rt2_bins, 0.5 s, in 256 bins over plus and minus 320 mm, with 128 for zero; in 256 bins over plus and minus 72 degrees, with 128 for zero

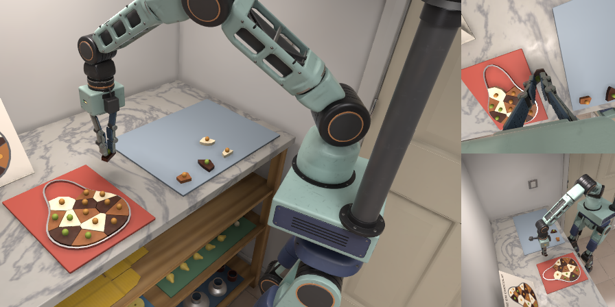R 597 86 98, 0 0 -100, -31 -95 0, 12. Base. Camera -31 780 719, 29 -77 -56, -90 -42 10

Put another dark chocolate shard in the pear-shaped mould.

0 132 169 121 128 128 125 255 128 128 128
